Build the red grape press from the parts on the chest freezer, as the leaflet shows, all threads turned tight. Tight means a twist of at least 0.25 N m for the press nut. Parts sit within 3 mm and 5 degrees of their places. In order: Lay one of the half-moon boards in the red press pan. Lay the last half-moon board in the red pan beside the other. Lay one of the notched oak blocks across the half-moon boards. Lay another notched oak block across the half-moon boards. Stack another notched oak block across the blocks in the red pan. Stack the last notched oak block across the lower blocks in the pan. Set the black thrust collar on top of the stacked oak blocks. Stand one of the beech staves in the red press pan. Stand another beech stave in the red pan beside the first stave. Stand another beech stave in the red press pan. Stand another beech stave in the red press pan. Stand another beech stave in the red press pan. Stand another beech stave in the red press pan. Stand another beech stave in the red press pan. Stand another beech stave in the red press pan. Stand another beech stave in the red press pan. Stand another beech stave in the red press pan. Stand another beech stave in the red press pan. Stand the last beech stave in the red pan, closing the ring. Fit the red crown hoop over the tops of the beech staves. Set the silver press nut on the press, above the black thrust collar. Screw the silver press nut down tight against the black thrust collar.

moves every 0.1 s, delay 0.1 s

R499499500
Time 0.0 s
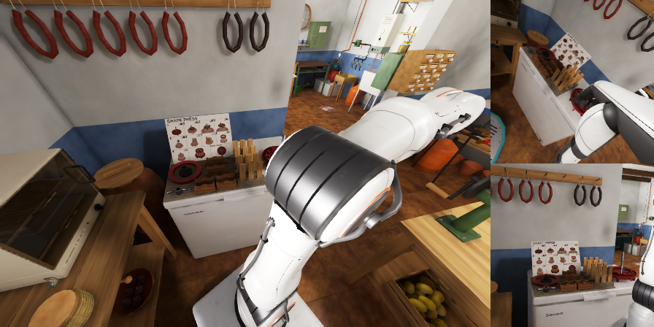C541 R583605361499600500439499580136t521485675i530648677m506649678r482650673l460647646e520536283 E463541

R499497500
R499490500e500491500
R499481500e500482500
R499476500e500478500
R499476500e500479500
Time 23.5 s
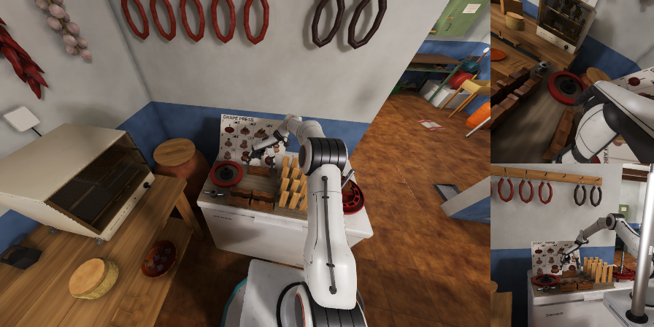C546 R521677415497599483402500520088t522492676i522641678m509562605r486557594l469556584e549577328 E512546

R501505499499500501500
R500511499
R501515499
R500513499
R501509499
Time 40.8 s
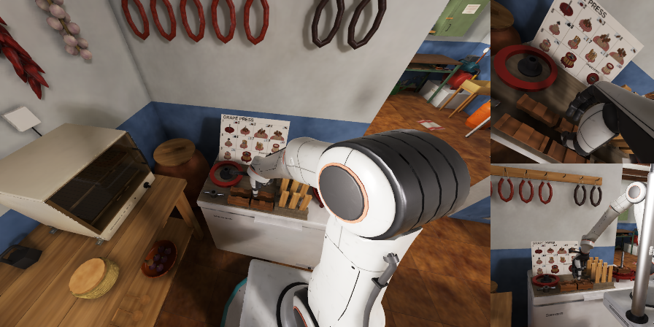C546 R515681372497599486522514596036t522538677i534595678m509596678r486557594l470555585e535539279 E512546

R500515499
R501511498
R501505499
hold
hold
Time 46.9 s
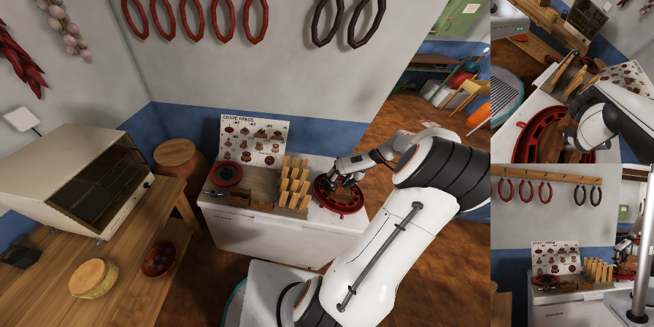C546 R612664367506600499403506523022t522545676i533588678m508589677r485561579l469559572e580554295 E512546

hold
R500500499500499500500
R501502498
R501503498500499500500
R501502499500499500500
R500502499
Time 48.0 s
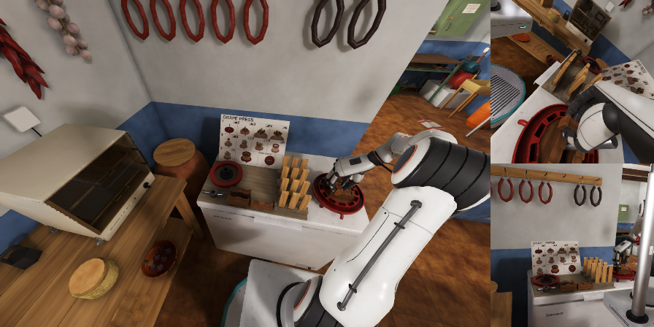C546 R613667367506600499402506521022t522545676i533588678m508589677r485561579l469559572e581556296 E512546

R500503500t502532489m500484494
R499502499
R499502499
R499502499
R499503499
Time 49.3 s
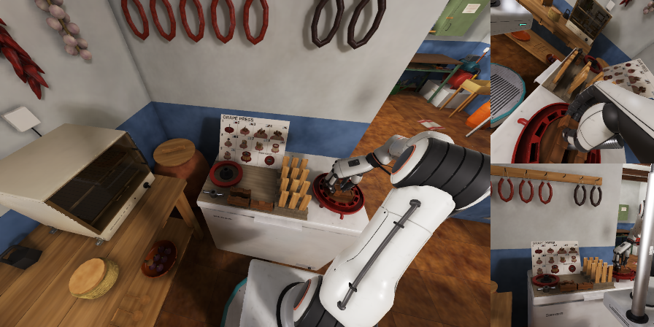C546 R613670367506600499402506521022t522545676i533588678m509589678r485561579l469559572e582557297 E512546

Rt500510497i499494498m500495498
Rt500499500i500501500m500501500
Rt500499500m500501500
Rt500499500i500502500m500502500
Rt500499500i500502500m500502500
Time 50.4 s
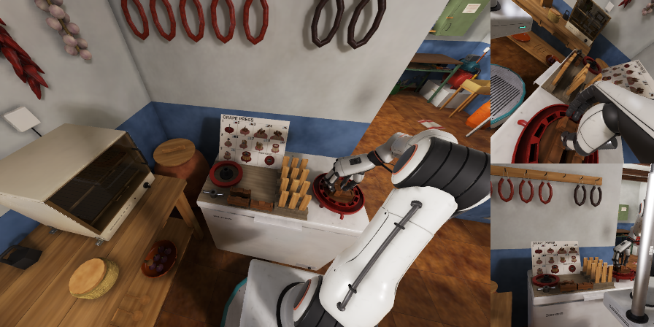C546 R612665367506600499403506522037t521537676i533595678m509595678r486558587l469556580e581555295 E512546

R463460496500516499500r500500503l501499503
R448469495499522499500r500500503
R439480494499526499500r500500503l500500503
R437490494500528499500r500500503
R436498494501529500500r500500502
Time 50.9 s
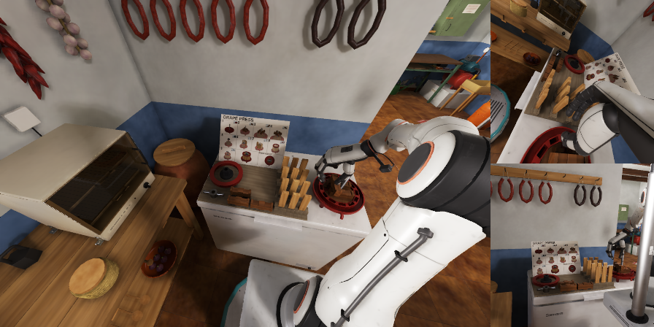C546 R591648365507600495415509552037t521537676i533595678m509595678r486557592l470555583e562540279 E512546

R437502494501528500500
R443503494501525500500
R447503495501523500500
R453504496501521501500
R460504496501517501500
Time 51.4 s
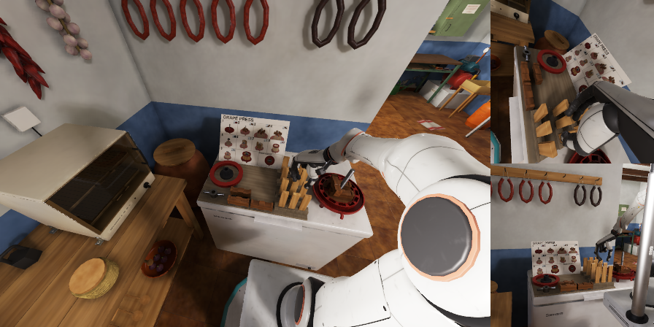C546 R559649362506599490451512587037t521537676i533595678m509595678r486558594l469556584e545534256 E512546

R466503497501514501500
R467503497500514500500
R468504497500514500500
R471506497501513501500
R472507497500512501500
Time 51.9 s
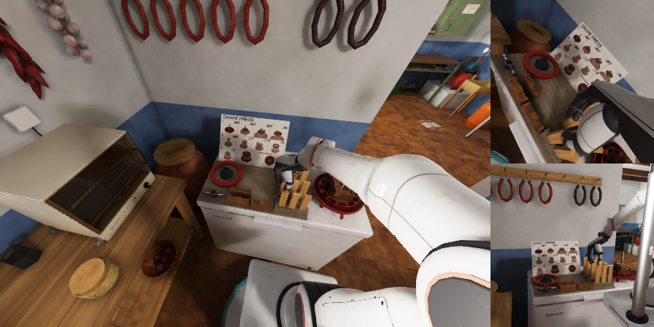C546 R540652361503599488479513597037t521537676i533595678m509595678r486558594l469556584e543534247 E512546

R473507498500512501500
R473508498500512501500
R473513497500511501500
R475517498500511501500
R475519498500511501500
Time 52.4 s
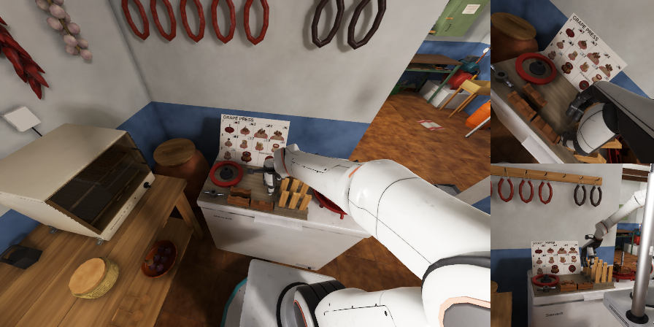C546 R525657359500599487502513599037t521537676i533595678m509595678r486558594l469556584e544534248 E512546

R476521497499511501500
R478531497499510501500
R481541498500509501500
R488538498
R496525499
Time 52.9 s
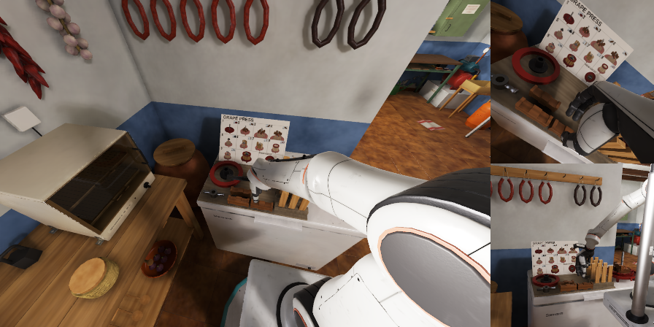C546 R513672358498599486521514597037t521537676i533595678m509595678r486558594l469556584e540535262 E512546

R500512499
R501504499
R501499499500501500500
hold
hold
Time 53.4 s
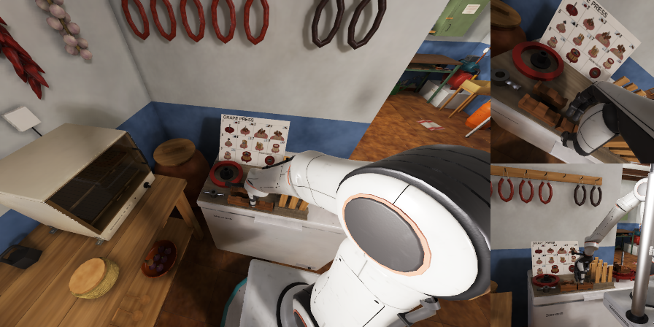C546 R511680358497599486522514596037t521537676i533595678m509595678r486558594l469556584e537536268 E512546

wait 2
R502499500
R503499500
hold
R501500500
hold
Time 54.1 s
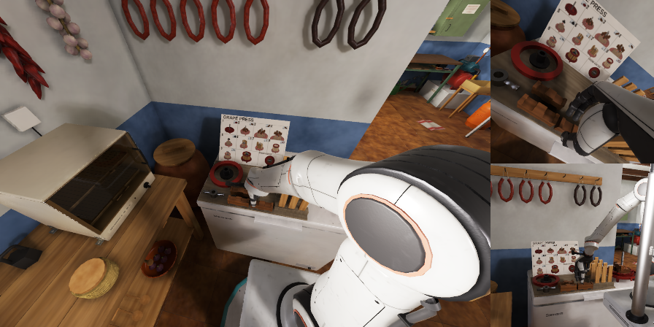C546 R512679358497599486523514596037t521537676i533595678m509595678r486558594l469556584e537536268 E512546

hold
R502505500
R502512501500499500500
R501517500
R501516500
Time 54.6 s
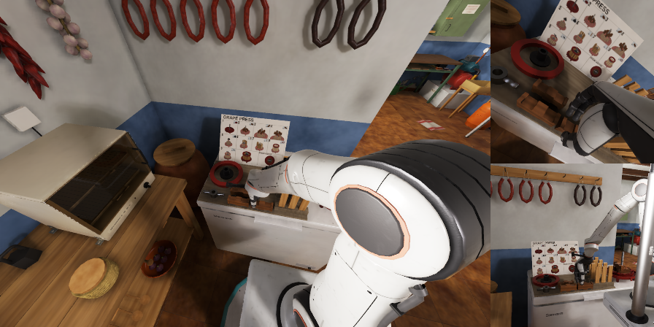C546 R512683359497599486522515597037t521537676i533595678m509595678r486558594l469556584e536536271 E512546

R501511499500500500500
R501505499
hold
R501500499
hold
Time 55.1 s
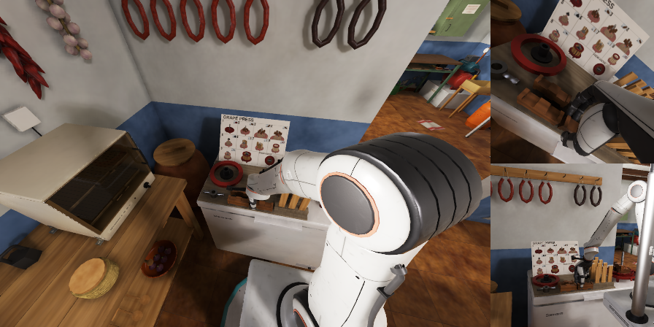C546 R512688358498599485522515597037t521537676i533595678m509595678r486558594l469556584e535538275 E512546

hold
Rt500504500i500495500m500494500
hold
Rt500504500i500495500m500494500
Rt500503501i500495500m500494500
Rt500504500i500495500m500499499
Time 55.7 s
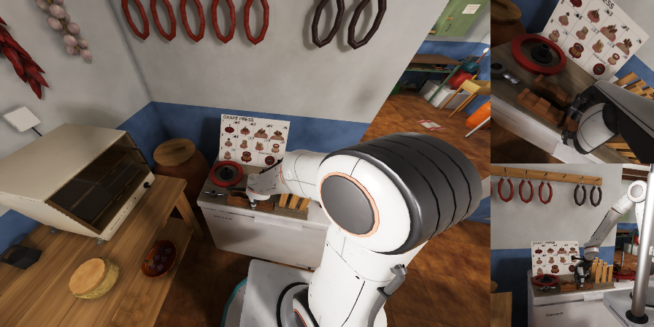C546 R512688358497599485522515597028t521541676i533590678m509590678r486558594l469556584e535538275 E512546

Rt500499500i500494500
Rt501508498i500497499m499495498
Rt502522494i499491497m499488497r500500497l501500497
Rt504535488i498486494m499483494r500500496l501501496
Rt504537486i497483493m499482492r500500496
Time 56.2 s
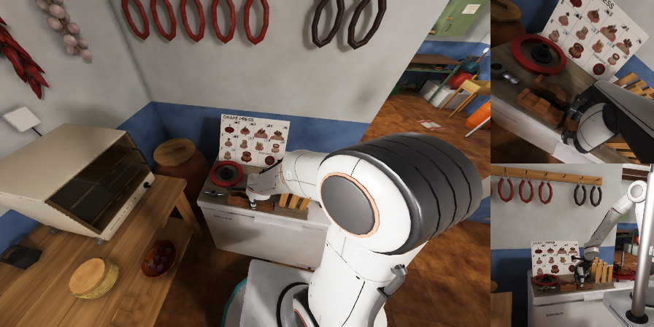C546 R512688358497599486522515597024t521542677i534587678m509587678r486558593l470556584e535538275 E512546

Rm499481492r500500496l501501496
Rr500500496
Rt503535487i497482494r500501496l501501497
Rr500501496l500501497
hold
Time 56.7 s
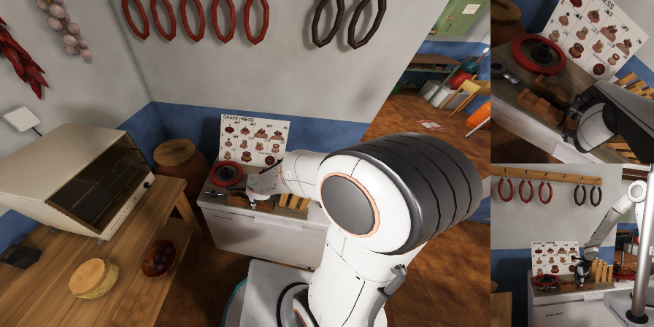C546 R512688358498599486522515597022t522544676i534587678m509587678r486558586l470557578e535538275 E512546

R501495500m499481491r499501496l500501497
R501485500
R501470500r499501497l500501497
R501454499
R501442498r500502498
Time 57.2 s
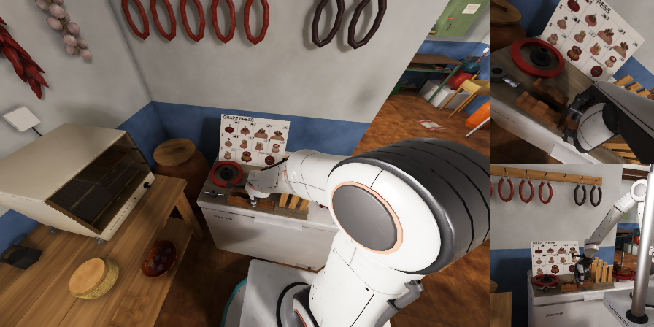C546 R512681359497599486522514597022t522544676i534587678m509587678r486559581l469559574e537536270 E512546

R501437498
R501436499499500500500
R503441500499501500500
R514450502499505500500
R531463505499511500500
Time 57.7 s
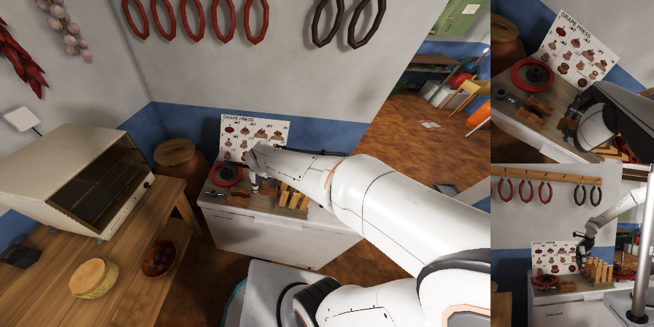C546 R513649359497599487523513596022t522544676i534587678m510587678r486561580l469559572e545534248 E512546

R548476508499517499500
R559484511500521499500
R564488512501523499500
R568489512501524498500
R567489511500524498500
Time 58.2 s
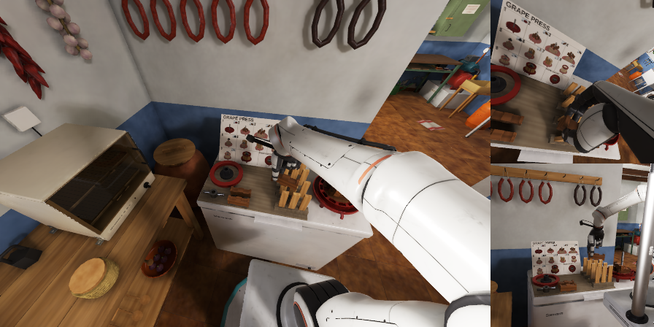C546 R537636363492599489552514584022t522544676i534587678m510587678r486561580l469559572e545534243 E512546

R567489512500525497500
R566489512501525497500
R566489512501525497500
R566489511501524497500
R567489512500524496500t503534488m498480491
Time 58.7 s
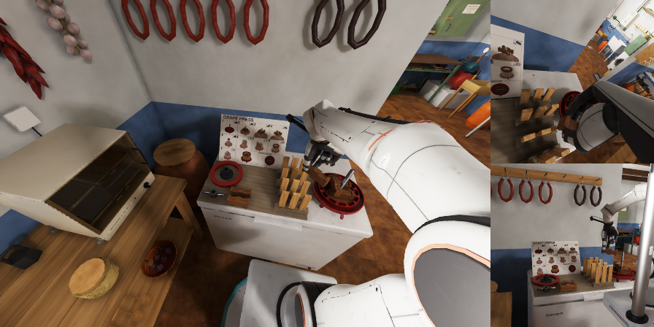C546 R572631370488599494584513553022t522544676i534587678m510587678r486561580l469559572e544534253 E512546

R567489512500525496500
R566489512500525497500
R565490511500524497500
R565490511500524496500
R561492510500523497500
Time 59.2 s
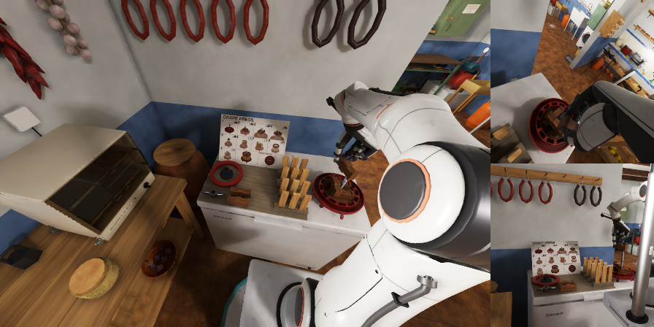C546 R607625377489599499599511511022t522544676i534587678m508587678r486561580l469559572e550537272 E512546

R556497510500521497500
R542510507500516497500
R525526504500509498500
R511543501500504498500
R503556500
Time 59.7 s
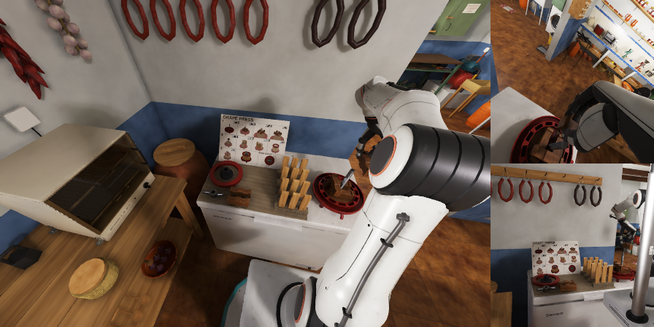C546 R632629382492600501597509479022t522544676i534587678m508587678r486561580l469559572e561544290 E512546

R500561500
R500557500t502534488m499480490
R499548499
R499536499
R499520500
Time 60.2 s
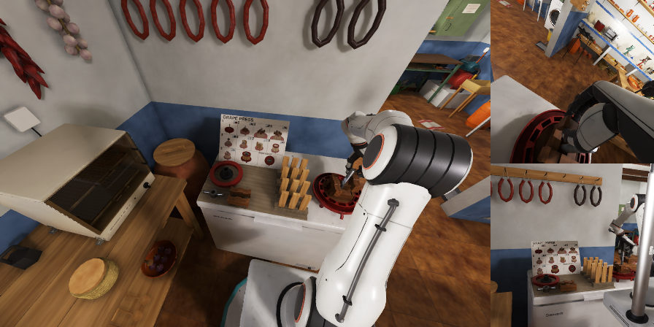C546 R633659382493600501597507478022t522544676i534587678m508587678r486561580l469559572e564550297 E512546

hold
R499500499
hold
hold
R500499499
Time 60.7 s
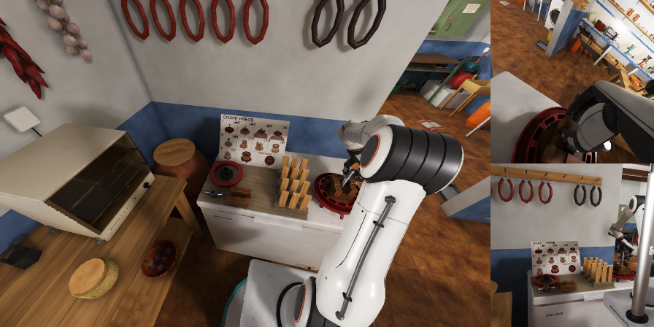C546 R633664382493600502597507478022t521544676i534587678m508587678r486561580l469559572e565551299 E512546

hold
R499499498
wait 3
R500500499500499501500
R499502500499498503500
R498503500499498503500
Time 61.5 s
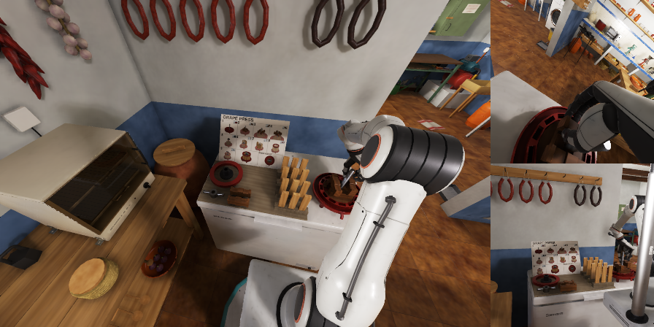C546 R633664382492600501597508479022t521544676i534587678m508587678r486561580l469559572e565551299 E512546

R499503499
R499502498
R499503499
R500504499
R500505499t501534488m500479489
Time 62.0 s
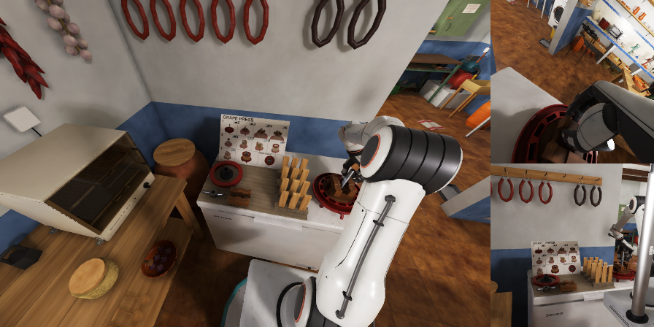C546 R632667382490600500597510480022t521544676i534587678m508587678r486561580l469559572e566551300 E512546

R500503499
R499502499
R500502499
R500502499
R500502499
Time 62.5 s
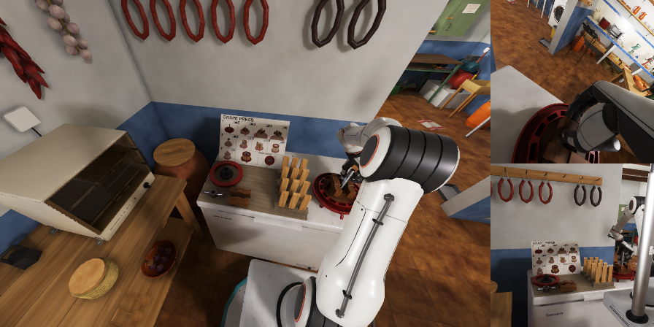C546 R632669382490600500597510480022t521543677i534586678m510586678r486561580l469559572e566552301 E512546

R500502499
R500503499
R500503499
R499502499
hold
R500499499
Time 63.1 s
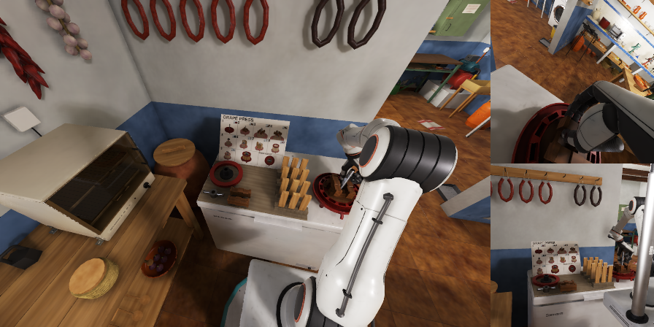C546 R632670382490600500597510480022t521543677i534586678m510586677r486561580l469559572e566553301 E512546

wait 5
Rt501518495i498492497m499490495
R499498499t500499500i500499500m500499500
Ri500501500m500501500
Rt500499500i500502500m500501500
Rt500499500i500502500m500502500
R500499499t500498500i500503500m500502500
Rt500495500i500507500m500508500r500500504l500498504
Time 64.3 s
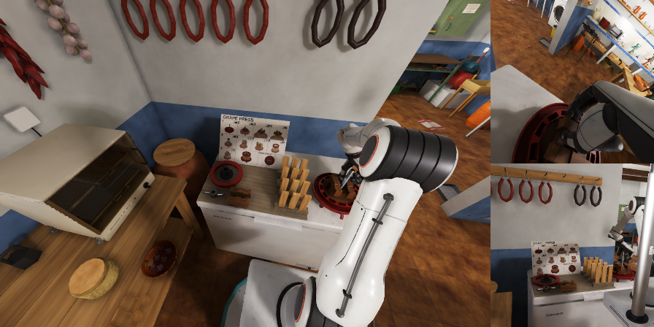C546 R632670382490600500597510480027t521540677i534588678m510589678r486561580l469559572e566552301 E512546

R500497499m499506500r500498505
R500490499t500499500r500497510l501498508
R500478499l501499506
R500462499r500500505
R499449499r500500503l500500502
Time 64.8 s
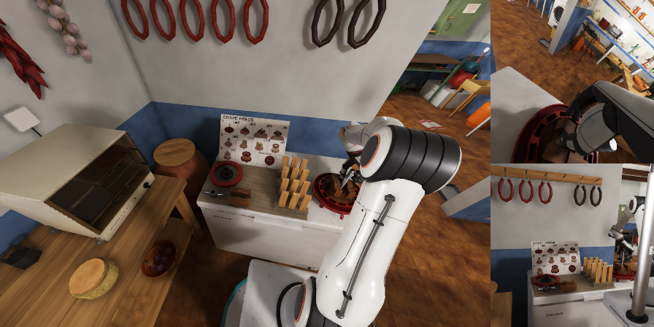C546 R632666382490600500597510480038t521536677i534595678m509595678r486557589l469556580e565551299 E512546

R494441498500499500500r500500503l500500502
R487439498500496501500l500500502
R471448498500491501500l501500502
R456462499499487501500l501499501
R442481498499483500500r500499501l501499501
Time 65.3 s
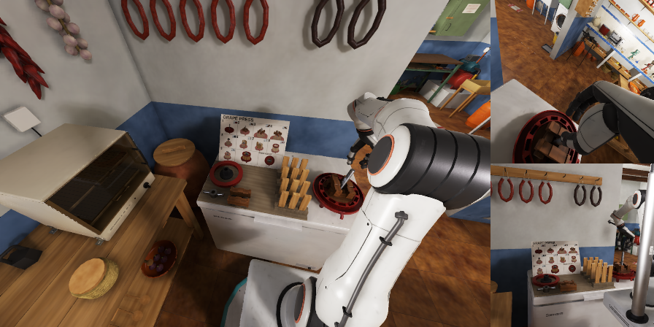C546 R626637382490599501599510486037t521537677i534595678m509595678r486558593l469556583e559543288 E512546

R436497498500481501500
R435508498500481501500
R436514498500481502500
R436518498500481502500
R437519498500481502500
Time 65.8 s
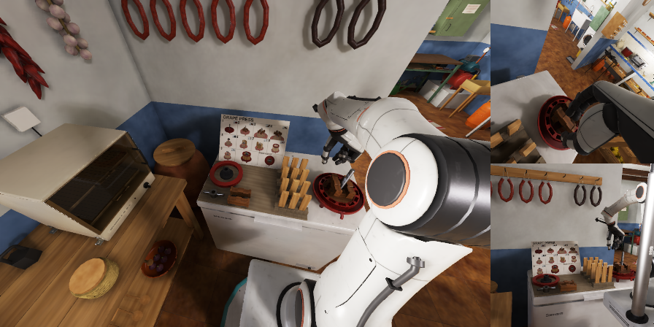C546 R593635381491600497597510520037t521537677i534595678m509595678r486557594l470555584e548537274 E512546

R436520498500481502500
R435520498500481502500
R435519498500481502500
R437519498500481502500
R436520498499481503500
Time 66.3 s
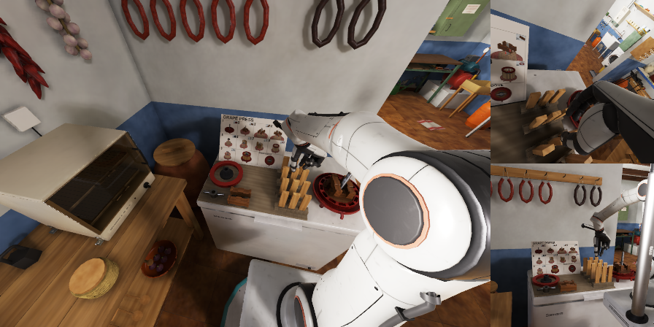C546 R559646380492599493584510553037t521537677i534595678m509595678r486557594l470555584e543535268 E512546

R437519498499481503500
R436519498500481502500
R437519497500481502500
R436520498500481502500
R438521498500481503500
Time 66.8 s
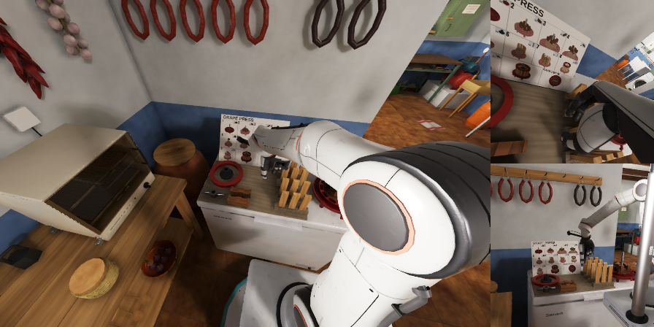C546 R525656379494599489560512579037t521537677i534595678m509595678r486557594l470555584e538536271 E512546

R438524498500481503500
R439526498500482502500
R445530498500484502500
R455532498500487502500
R473529498500491502500
